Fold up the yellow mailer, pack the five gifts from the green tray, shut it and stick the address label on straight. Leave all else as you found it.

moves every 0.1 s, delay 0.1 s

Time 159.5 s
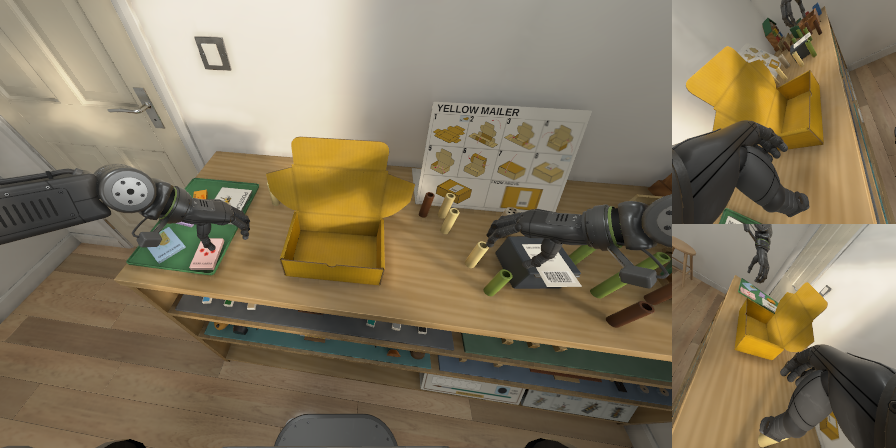C549 R583597312489599509424486564055t512506604i517573605m504573605r490574602l477575591e632552225 L446607327500600500412500453055t513495605i518427605m503427605r489426603l477425592e380543262 E500549

hold
hold
hold
L499500499
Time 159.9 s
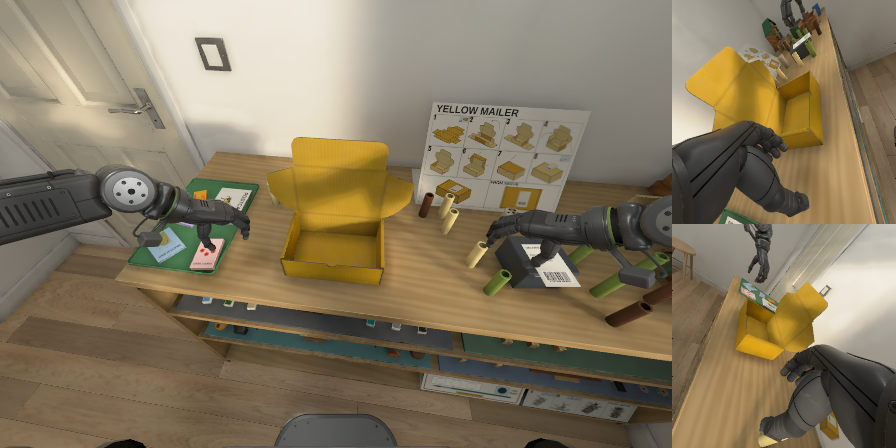C549 R583597312489599509424486564055t512506604i517573605m504573605r490574602l477575591e632552225 L446607327500600500412500453055t513495605i518427605m503427605r489426603l477425592e380543262 E500549

R500500498
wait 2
L499499499
hold
R500499499
B501503499
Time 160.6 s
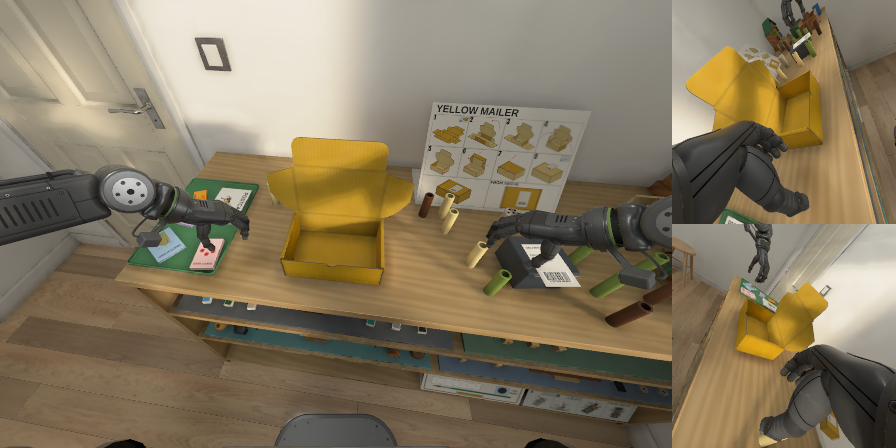C549 R583597312489599509424486564055t512506604i517573605m504573605r490574602l477575591e632552225 L445607327500600500412500453055t513495605i518427605m503427605r489426603l477425592e380543262 E500549

B505512495
L499500499 B510524490
B516536486
B520546483
